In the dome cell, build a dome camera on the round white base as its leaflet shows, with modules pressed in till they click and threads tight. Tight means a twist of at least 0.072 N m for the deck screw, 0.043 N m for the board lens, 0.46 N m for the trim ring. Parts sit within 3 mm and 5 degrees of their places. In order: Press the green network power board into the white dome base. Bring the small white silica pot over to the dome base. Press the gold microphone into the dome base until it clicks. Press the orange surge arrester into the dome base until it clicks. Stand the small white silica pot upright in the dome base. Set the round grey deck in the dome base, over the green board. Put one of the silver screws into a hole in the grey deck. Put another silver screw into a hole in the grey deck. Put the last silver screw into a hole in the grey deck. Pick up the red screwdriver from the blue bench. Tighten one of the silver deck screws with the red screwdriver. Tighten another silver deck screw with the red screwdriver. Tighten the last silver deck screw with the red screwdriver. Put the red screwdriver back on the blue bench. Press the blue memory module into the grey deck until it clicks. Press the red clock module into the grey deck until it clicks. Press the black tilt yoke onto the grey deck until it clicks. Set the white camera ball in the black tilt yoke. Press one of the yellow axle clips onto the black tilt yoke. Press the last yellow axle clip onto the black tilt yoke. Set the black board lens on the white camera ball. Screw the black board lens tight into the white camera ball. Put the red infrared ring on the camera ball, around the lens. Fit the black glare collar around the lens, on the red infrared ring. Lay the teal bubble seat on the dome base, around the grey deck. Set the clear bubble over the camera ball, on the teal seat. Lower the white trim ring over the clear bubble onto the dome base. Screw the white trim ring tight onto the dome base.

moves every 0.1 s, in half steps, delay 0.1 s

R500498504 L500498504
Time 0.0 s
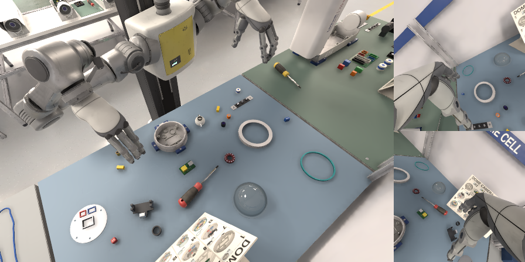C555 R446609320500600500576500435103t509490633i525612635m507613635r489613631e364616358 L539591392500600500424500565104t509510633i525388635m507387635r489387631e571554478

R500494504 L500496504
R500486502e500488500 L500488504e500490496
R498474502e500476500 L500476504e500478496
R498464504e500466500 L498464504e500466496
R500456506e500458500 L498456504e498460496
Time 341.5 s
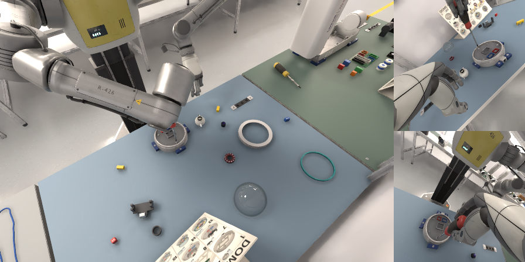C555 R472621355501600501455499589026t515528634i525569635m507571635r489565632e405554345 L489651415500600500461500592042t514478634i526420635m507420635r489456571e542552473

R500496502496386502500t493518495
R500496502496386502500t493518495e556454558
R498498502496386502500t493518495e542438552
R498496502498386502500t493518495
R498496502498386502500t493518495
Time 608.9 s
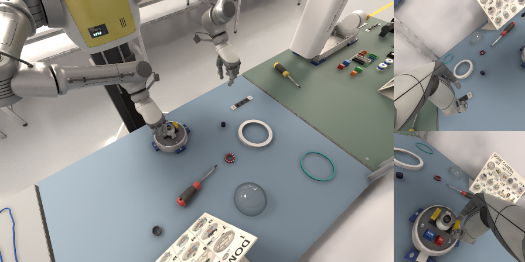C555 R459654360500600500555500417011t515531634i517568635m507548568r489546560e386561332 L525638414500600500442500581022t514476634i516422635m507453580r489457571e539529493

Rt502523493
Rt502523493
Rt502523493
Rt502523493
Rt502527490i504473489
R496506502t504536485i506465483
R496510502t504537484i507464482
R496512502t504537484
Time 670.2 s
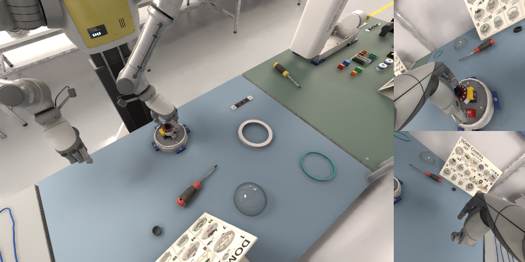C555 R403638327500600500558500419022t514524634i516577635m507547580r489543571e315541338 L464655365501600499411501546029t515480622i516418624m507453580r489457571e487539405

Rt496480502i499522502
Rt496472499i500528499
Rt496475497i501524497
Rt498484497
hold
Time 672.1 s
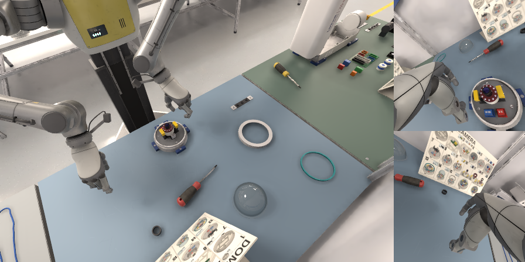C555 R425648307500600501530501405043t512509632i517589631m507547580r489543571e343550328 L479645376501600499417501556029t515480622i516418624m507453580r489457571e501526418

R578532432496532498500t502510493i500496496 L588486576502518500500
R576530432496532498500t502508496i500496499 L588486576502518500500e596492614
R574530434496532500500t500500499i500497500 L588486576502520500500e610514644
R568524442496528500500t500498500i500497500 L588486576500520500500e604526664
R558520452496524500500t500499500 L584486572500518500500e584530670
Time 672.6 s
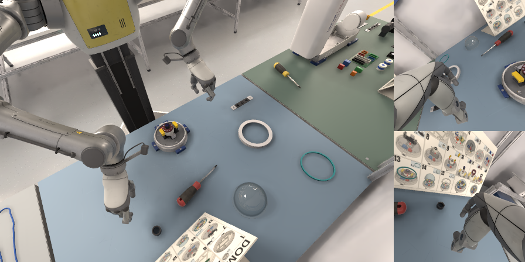C555 R445657289500600501501501400025t515522622i517579624m507547580r489543571e369563328 L502641396500600500429500570029t515480622i516418624m507453580r489457571e524521446

R542516462496520498500t500502500 L574488564500516500500e560530656
R532514470496516498500t501504500 L562490554500514500500e538528636
R520508478496510498500t500501500i500499500 L548490542500510500500e522524608
R510506486t500503499i501496499m500500499r500500499 L536492532500508500500e512520580
R502502492498502500500t500501500i500500499m500500501r501500500 L524494522500506500500e506514552
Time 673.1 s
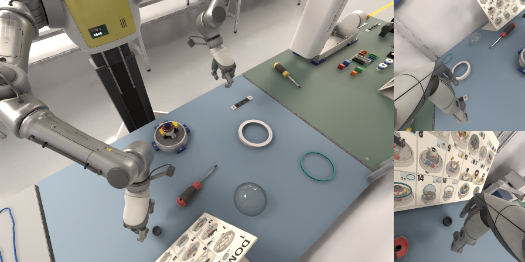C555 R456662279499600500484499401024t515522622i517578624m507547580r489543571e386572332 L521639411500600500439500580029t515480622i516418624m507453580r489457571e539528486

Ri500501500r501500500 L514496512e504512530
R496498500m500500501r500500501 L504498506
L498498502500500500500
hold
hold
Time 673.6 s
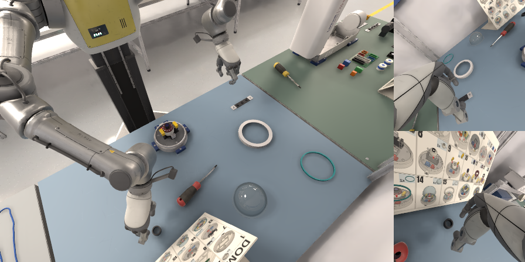C555 R457662278499600499483499401023t515523622i517578624m507547581r489543572e388573333 L525638414500600500442500581029t515480622i516418624m507453580r489457571e539530495

L498498502
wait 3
R496498500 L496498500
R494498500 L494498498
hold
hold
L498498502
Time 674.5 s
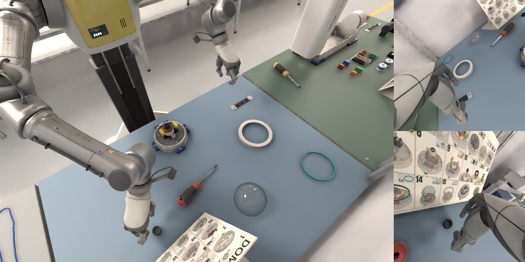C555 R457662278499600499483499401023t515523622i517578624m507547581r489543572e387573333 L525638414500600500442500581029t515480622i516418624m507453580r489457571e539530494

hold
R504506498
R514524488500500498500
R518538486
R514544490
R506540498
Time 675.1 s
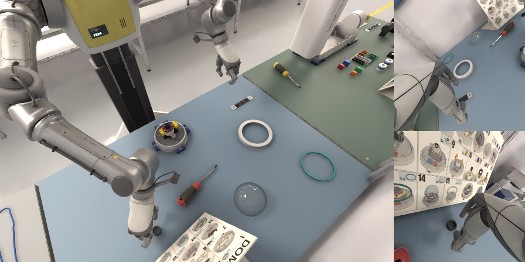C555 R459667276500600499483499401023t515523622i517578624m507547581r489543572e392577335 L525638414500600500442500581029t515480622i516418624m507453580r489457571e539530494

R500530502
R496516502
R496506502
hold
hold
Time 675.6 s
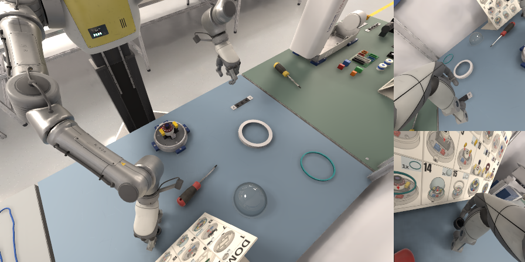C555 R460674275500600499483499401023t515523622i517578624m507547581r489543572e395583337 L525638414500600500442500581029t515480622i516418624m507453580r489457571e539530494

R498502500
hold
R496504502t500501500
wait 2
R496502502t500503500i500497500
R496500502t501505500i501495500
hold
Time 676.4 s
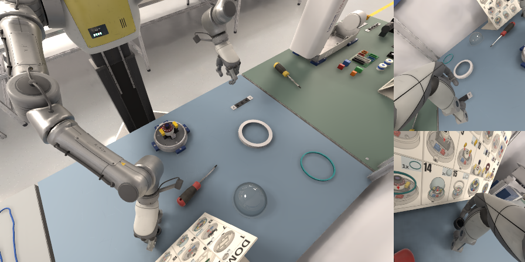C555 R460674275500600499483499401021t515524622i517577623m507547581r489543572e395583337 L525638414500600500442500581029t515480622i516418624m507453580r489457571e539530494

Rt501504500i501496500
Rt501504500i500496500
Rt501504501i500496501
Rt500501501i500499501
R498500502t500502499i500498499m500500499r500500499
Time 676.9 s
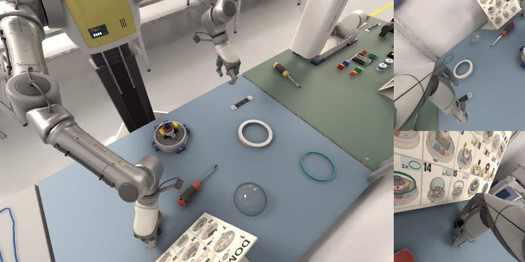C555 R460674275500600499483499401013t516530622i518572624m507547581r489543572e395583337 L525638414500600500442500581029t515480622i516418624m507453580r489457571e539530494

Rt500504498i501496498m500500496r500500497
hold
R496498502t500505499i501495499m500500496r500500497
R496494502t500504499m500500497r500500497
R496488502m500500497r500500497
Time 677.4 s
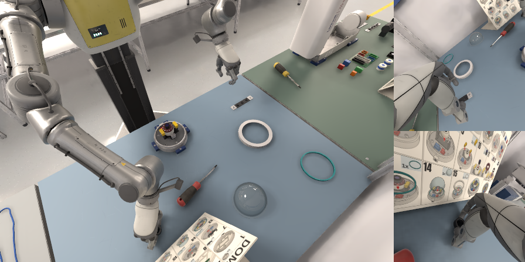C555 R460674275500600499483499401012t516530622i518571623m507547576r489543568e395583337 L525638414500600500442500581029t515480622i516418624m507453580r489457571e539530494

R498478502m500500497r500500497
R498458504
R498436506t500504500m500500497r500501497
R498416516500498500500
R498408530
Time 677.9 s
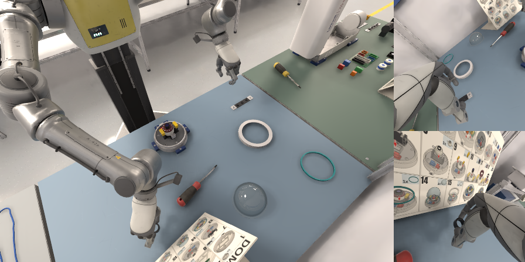C555 R461664276500600498483498401012t516530622i518571623m507547572r489544564e392577335 L525638414500600500442500581029t515480622i516418624m507453580r489457571e539530494

R498412550502496500500t500505499m500501498r500501499
R500424568502494500500
R502444582502492500500
R504462592502490502500
R504478598502490502500
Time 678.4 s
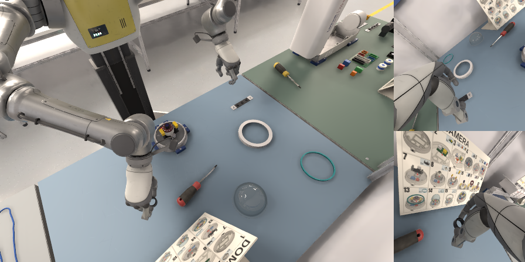C555 R461645292501600498489498401013t516530622i518571623m507548569r489545562e384560331 L525638414500600500442500581029t515480622i516418624m507453580r489457571e539530494

R504488602502490502500
R502496602502492502500
R502500604502490502500
R502500604502490502500
R504498604502490500500
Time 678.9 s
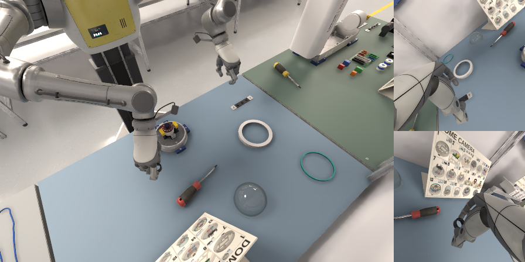C555 R463643318500600498498498400013t516530622i518571623m507548569r489545562e385554332 L525638414500600500442500581029t515480622i516418624m507453580r489457571e539530494

R504500602502490500500
R502500602502490502500
R504502602502490502500
R504502602502490502500
R502504598500492500500
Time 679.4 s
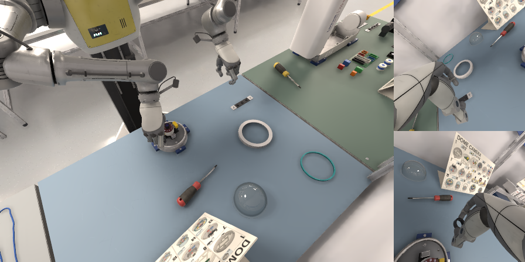C555 R464643345500600499507499400013t516530622i518571623m507548569r489545562e393552335 L525638414500600500442500581029t515480622i516418624m507453580r489457571e539530494

R500506588500492500500
R500508572502492500500
R500510556
R500512536
R498512520500498502500
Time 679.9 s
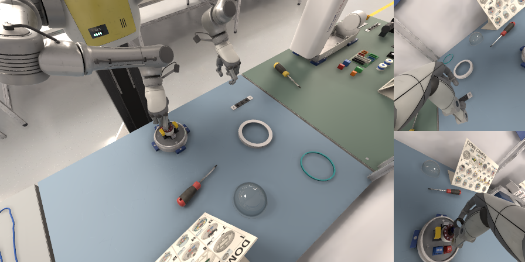C555 R465645364501600499513499401013t516530622i518571623m507548569r489545562e403554340 L525638414500600500442500581029t515480622i516418624m507453580r489457571e539530494

hold
hold
hold
hold
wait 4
R496514500500500498500
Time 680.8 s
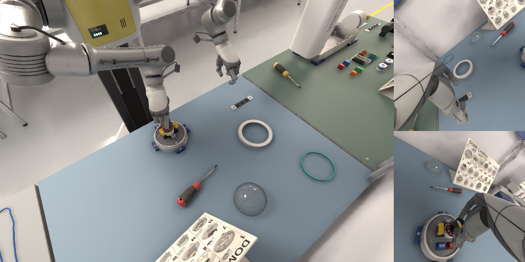C555 R465646365500600499513499401013t516530622i518571623m507548569r489545562e405556341 L525638414500600500442500581029t515480622i516418624m507453580r489457571e539530494

R494528500500500496500
R494528500
R496518500
R496512500
R496510500
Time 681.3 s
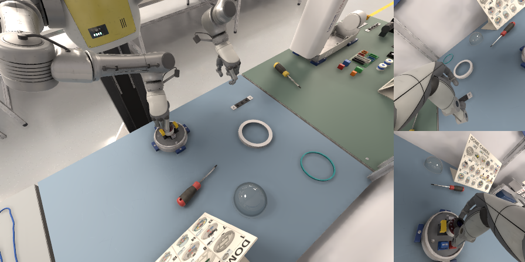C555 R465652365501600499513499401013t516530622i518571623m507548569r489545562e405559341 L525638414500600500442500581029t515480622i516418624m507453580r489457571e539530494

hold
hold
R498498500
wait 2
R502498504
R506498508
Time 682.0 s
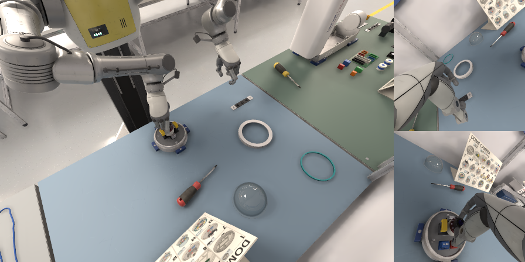C555 R465653365501600499513499401013t516530622i518571623m507548569r489545562e405560341 L525638414500600500442500581029t515480622i516418624m507453580r489457571e539530494

hold
hold
hold
hold
hold
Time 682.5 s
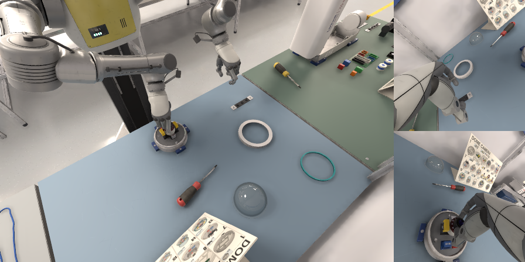C555 R466653366501600499513499401013t516530622i518571623m507548569r489545562e406561342 L525638414500600500442500581029t515480622i516418624m507453580r489457571e539530494

hold
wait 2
R502498504
R504498506
R504498504
hold
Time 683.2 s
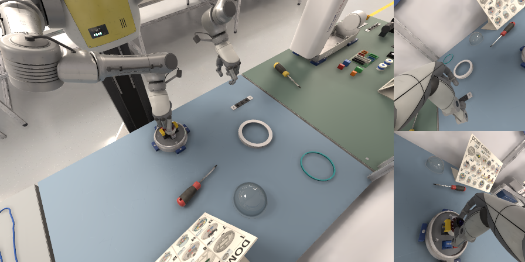C555 R467653367501600499513499401013t516531622i518571623m507548569r489545562e407561342 L525638414500600500442500581029t515480622i516418624m507453580r489457571e539530494

hold
hold
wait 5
R502498504
R504498506
hold
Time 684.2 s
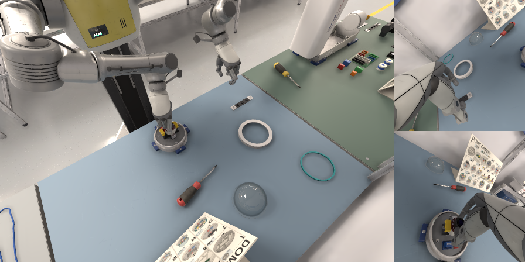C555 R467653367501600499513499401012t516531622i518571623m507548569r489545562e407561342 L525638414500600500442500581029t515480622i516418624m507453580r489457571e539530494

Rt499502499i500496499m500500501
Rt499501499i500497499m500499502r500500501
R496500502t499501500m500499503r500500502
Rt499501500
Rt499501500m500500502
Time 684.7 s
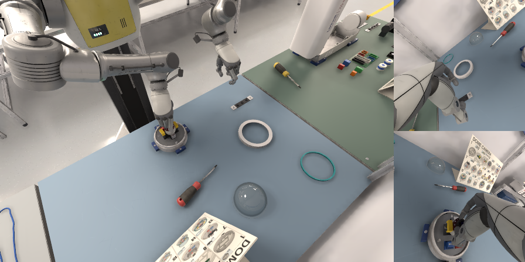C555 R468653367501600499513499401010t517532622i518570623m507547571r489545563e408561343 L525638414500600500442500581029t515480622i516418624m507453580r489457571e539530494

Rt499501500i500498500m500500501
Ri500499500m500500499
Rt500499500i500501500m500500499
hold
Rt500498500i500501500
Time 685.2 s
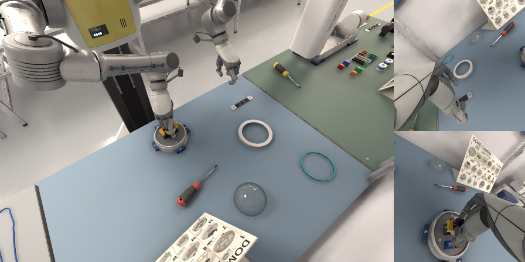C555 R468653367501600499513499401011t517532622i518571623m507547572r489545564e408561343 L525638414500600500442500581029t515480622i516418624m507453580r489457571e539530494

Rt500498500i500501500
Rt499496500i499503500
Rt499494500i499506500m500500502r500499502
Ri499507500m500500505r500499504
Rm500500506r500499505
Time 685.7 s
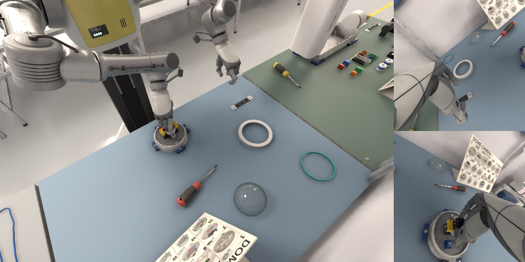C555 R468653367501600499513499401018t516527622i517576623m507547573r489545565e408561343 L525638414500600500442500581029t515480622i516418624m507453580r489457571e539530494

Ri500500501m500500505r500499504
Rt500499500m500500504r500499503
Rr500500502
Ri500499500
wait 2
R498490500t500499500i500501499
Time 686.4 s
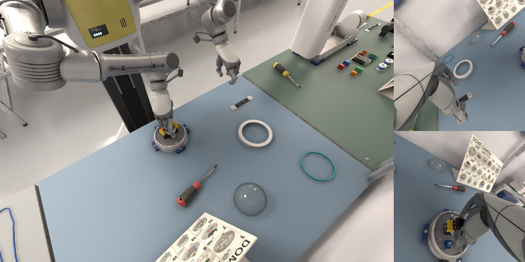C555 R468653367501600499513499401021t515524622i517577624m507547580r489544571e408561343 L525638414500600500442500581029t515480622i516418624m507453580r489457571e539530494

R498482500500498500500
R496474500500490500500i500501500
R494472500500480500500
R494476500502462500500
R492484498502444502500
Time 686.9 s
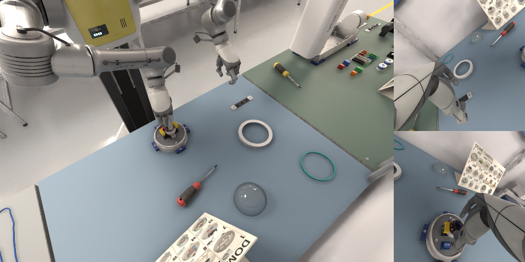C555 R468648367501600499524499403023t515524622i517578623m507547580r489544571e406557342 L525638414500600500442500581029t515480622i516418624m507453580r489457571e539530494

R492488496500434502500
R492490496500434500500
R492492498502440500500
R492494498502448500500
R494494498502458500500
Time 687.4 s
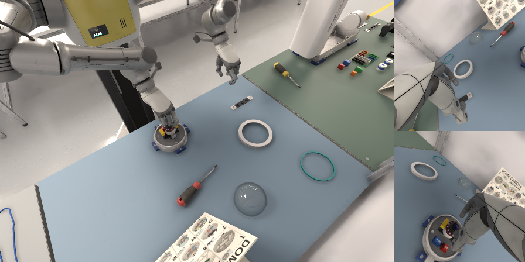C555 R466646366500600500571500430023t515524622i517578624m507547580r489544571e394549336 L525638414500600500442500581029t515480622i516418624m507453580r489457571e539530494

R496494500500468500500
R496496500500478500500
R496498500502486500500
hold
hold
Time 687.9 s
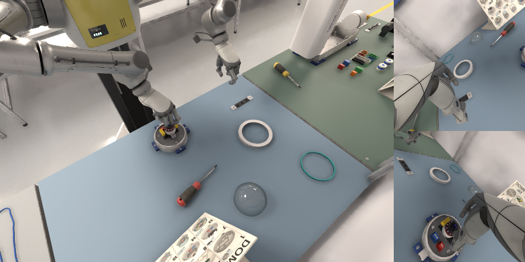C555 R466645366499600500585501448023t515524622i517578624m507547580r489544571e387546334 L525638414500600500442500581029t515480622i516418624m507453580r489457571e539530494

hold
hold
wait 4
R498518500498500498500
R498536500498498496500e512528500
R498538502e512528500
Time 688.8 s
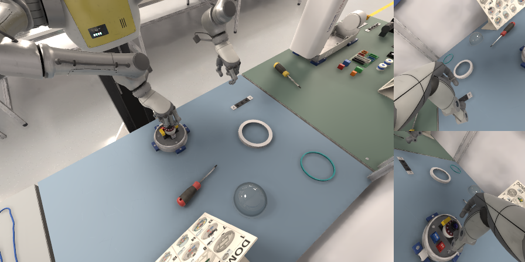C555 R466648366500600500585500448023t515524622i517578624m507547580r489544571e387547334 L525638414500600500442500581029t515480622i516418624m507453580r489457571e539530494

R498526502498500498500e510524500
hold
hold
R496500500
hold
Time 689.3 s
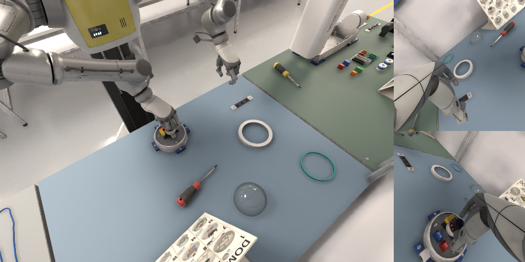C555 R466653366501600499586498448023t515524622i517578624m507547580r489544571e389551334 L525638414500600500442500581029t515480622i516418624m507453580r489457571e540530494

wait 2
Rt500503500i500497500
Rt501505500i501495500
hold
Rt501504500i501495500
Rt500504500i500495500
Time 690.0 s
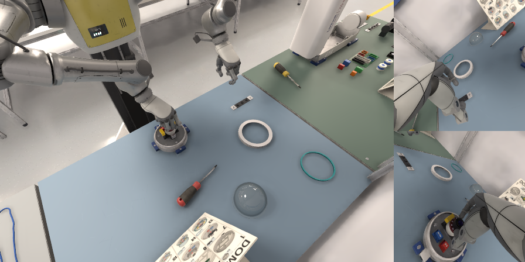C555 R466653366501600499586498448016t516528622i518574624m507547580r489544571e389552334 L525638414500600500442500581029t515480622i516418624m507453580r489457571e540530494

Rt501504500i500495500
Rt499500500i500499500
Rt500503499i501497498m500500499r500500499
Rt500504499i501495498m500500496r500500497
Rt500505499
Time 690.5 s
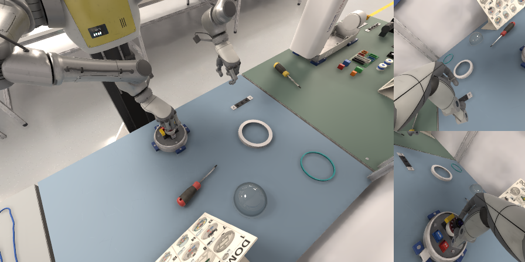C555 R466653366501600499586498448013t516530622i518571623m507547579r489544570e389552334 L525638414500600500442500581029t515480622i516418624m507453580r489457571e540530494

Rt500505499m500500496r500500497
Rt500505499m500500497r500500497
Rt500505499m500500497r500500497
Rt500504499m500500497r500500497
hold
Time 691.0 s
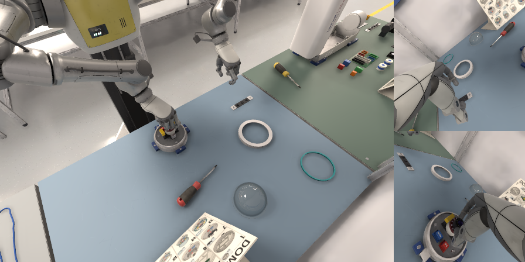C555 R466653366501600499586498448012t516530622i518570624m507547573r489544565e389552334 L525638414500600500442500581029t515480622i516418624m507453580r489457571e540530494

Rt500504499m500500497r500501497
R494498500
R492498498
R492498496t500504499m500501499r500501499
hold
hold
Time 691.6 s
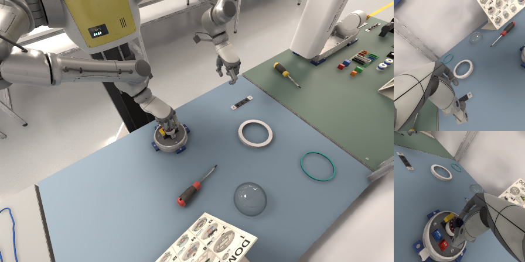C555 R465653365501600499586498448012t516530622i518570624m507547570r489545562e388551334 L525638414500600500442500581029t515480622i516418624m507453580r489457571e540530494

R496498500
hold
hold
hold
Rt500502499i500498499
Rt500499500i500499500
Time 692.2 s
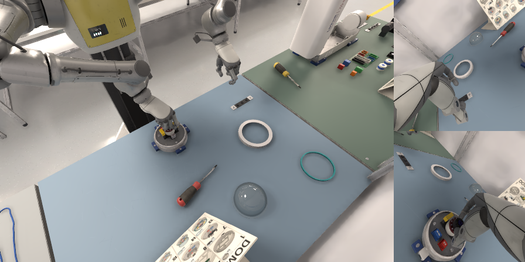C555 R465653365501600499586498448013t516530622i518570624m507548570r489546562e388551333 L525638414500600500442500581029t515480622i516418624m507453580r489457571e540530494

Ri500501500
Rt500499500
Rt500499500i500501500
Ri500501500
Rt499495500i499506500
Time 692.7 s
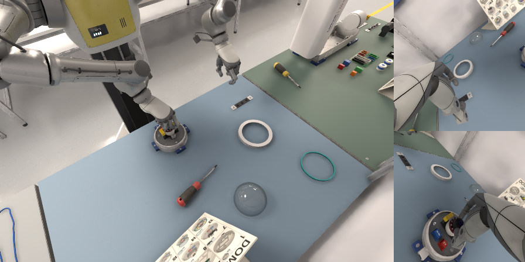C555 R465653365501600499586498448015t516529622i518572624m507548570r489546562e388551333 L525638414500600500442500581029t515480622i516418624m507453580r489457571e540530494

Rt499495500m500499505r500499504
Rm500500506r500499506
Rm500500507r500498507
Rm500500506r500499505
Rr500499503
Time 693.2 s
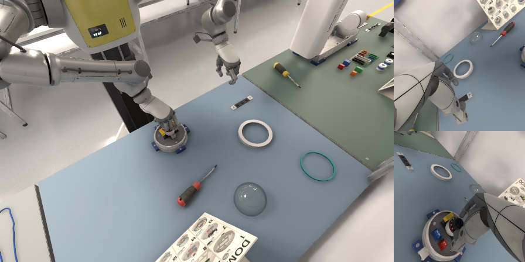C555 R465653365501600499586498448023t515524622i517578624m507548576r489544568e388551333 L525638414500600500442500581029t515480622i516418624m507453580r489457571e540530494

Rr500500502
hold
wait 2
R492490498 Lt500497500i500504500
R484480492500502500500 Lt501494500i501507500
R462474480500506500500 Lt501491500i501510500
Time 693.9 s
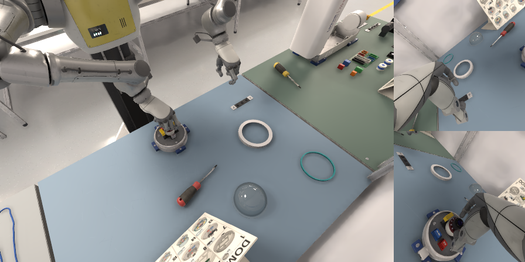C555 R465652365501600499586498448023t515523622i517578624m507547580r489543571e387551333 L525638414500600500442500581028t515480622i516419624m507453580r489457571e540530494

R442472466500510500500 Lt502489500i502511500
R420472452500514500500 Lt502490500i501505500
R406476444502518500500 Lt501496500i501505500
R400480442502520502500 Li500501500
R400482442500520502500e398474496 Lt500497499i500506498m500500499r500500499
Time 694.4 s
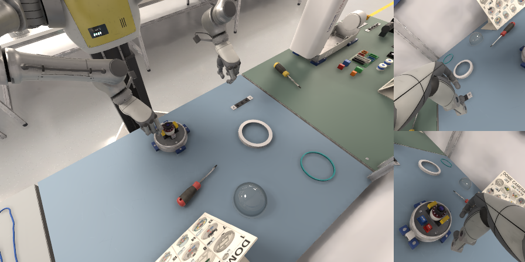C555 R449645355502600499580498440023t515523622i517578624m507547580r489543571e369545330 L525638414500600500442500581009t517467622i518431624m507453580r489457571e540530494

R400482440500518502500e396474504 Lt500499500i500501500m500500501r500500501
R400484440502518502500e392476510 Lt500497500i500503499m500500499r499500500
R400486440502518502500e392480516 Lt500493498i501507497m500500497r500500498
R404486444500518502500e402482522 Lt500500501i500499500m500500501r500500501
R416486450500516502500 Lm500500502r500500501
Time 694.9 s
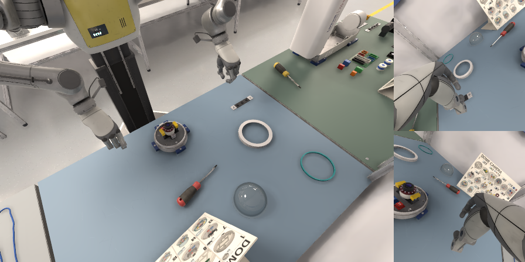C555 R423641339501600500569500427023t515523622i517578624m507547580r489543571e340538331 L525638414500600500442500581003t517464622i519435622m507453579r489457571e540530494

R428488458500514502500 Lt499504501i499496502
R444490466500512500500
R456492474500510500500
R470494482
R482496490
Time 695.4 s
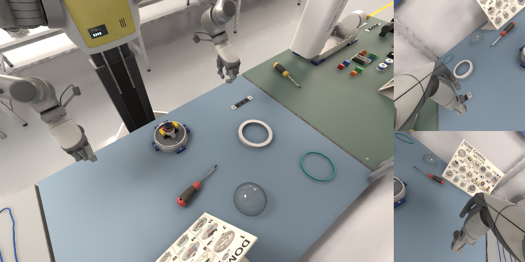C555 R405639328501600500559500420023t515523622i517578624m507547580r489543571e321536337 L525638414500600500442500581006t517466622i518433624m507453580r489457572e539530494

R492498498500502502500
hold
hold
hold
hold
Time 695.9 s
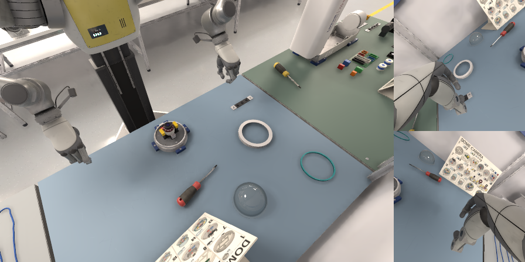C555 R403638327500600500558500419023t515523622i517578624m507547580r489543571e318536338 L525638414500600500442500581006t517466622i518433624m507453580r489457572e539530494

hold
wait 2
B502502498
B507509494
B515518487
R506500502 B523528480
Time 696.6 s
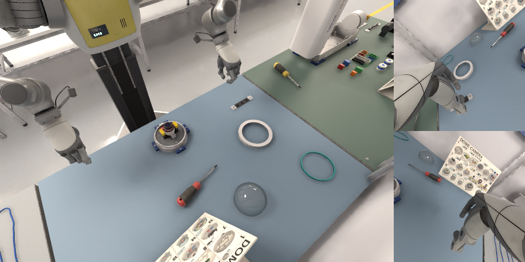C555 R403638327500600500557500418023t515523622i517578624m507547580r489543571e319536339 L526638412501600500443500582007t517466622i518433624m507453580r489457572e541530493

B530536474
B535543469
B539547466
B542550464
B543550463
